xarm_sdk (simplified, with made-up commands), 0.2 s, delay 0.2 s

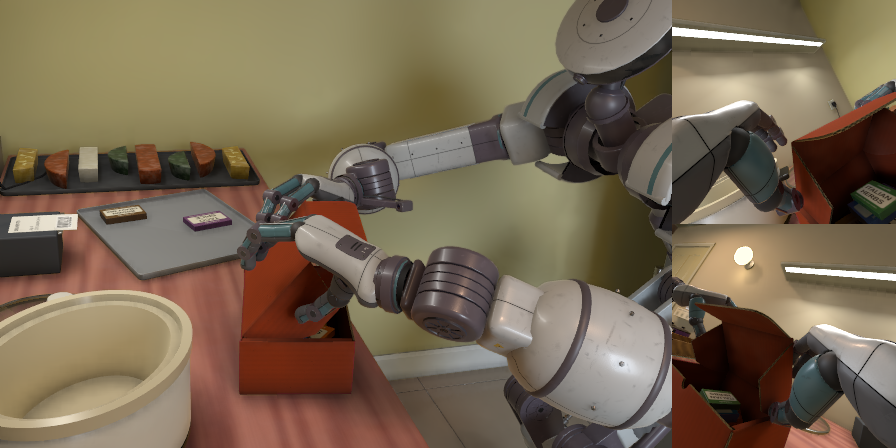R 786 81 129, 63 51 -59, 57 22 79, 55, tips 22 23 153, 30 100 155, 6 98 155. L 847 304 175, 45 -58 -68, -57 40 -72, 76, tips 22 -7 153, 30 -103 155, 6 -103 155. Base. Camera 1052 1158 613, -28 -88 -37, -96 28 5
right.set_servo_cartesian([786.4, 81.0, 128.9, 126.8, -8.9, 122.5])
right.set_gripper_position(396)
right.move_thumb(22.2, 23.0, 153.2)
right.move_index(30.5, 100.2, 155.0)
right.move_middle(6.1, 97.6, 154.6)
left.set_servo_cartesian([847.5, 303.9, 174.9, -133.4, -8.9, -134.2])
left.set_gripper_position(545)
left.move_thumb(21.7, -6.6, 152.8)
left.move_index(29.8, -103.3, 154.7)
left.move_middle(5.7, -103.4, 154.8)
base.move(0.0, 0.0, 0.0)

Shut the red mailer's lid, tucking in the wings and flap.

right.set_servo_cartesian([787.5, 81.0, 123.4, 127.1, -8.9, 122.5])
right.set_gripper_position(422)
right.move_thumb(20.9, 13.9, 153.2)
right.move_index(29.2, 89.8, 153.7)
right.move_middle(6.1, 97.4, 153.8)
left.set_servo_cartesian([811.2, 318.9, 255.3, -149.1, -6.8, -121.8])
left.set_gripper_position(504)
left.move_thumb(21.5, -12.9, 153.8)
left.move_index(29.8, -103.6, 154.7)
left.move_middle(5.7, -103.6, 154.8)
base.move(-0.1, -0.1, 0.0)
